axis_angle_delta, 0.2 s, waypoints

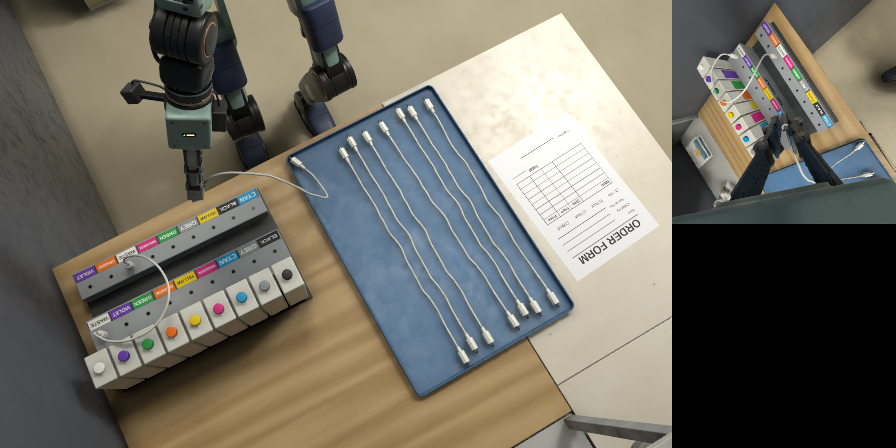R 443 -281 241, 30 -30 -91, -87 31 -39, 12. Base. Camera 827 -225 1160, -23 12 -96, 45 89 0

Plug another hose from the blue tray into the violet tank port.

position: -2.6 -3.2 0.0; rotation: 0.54 0.01 -0.84 9.1; gripper: 0.0
base: 0.0 0.0 0.0
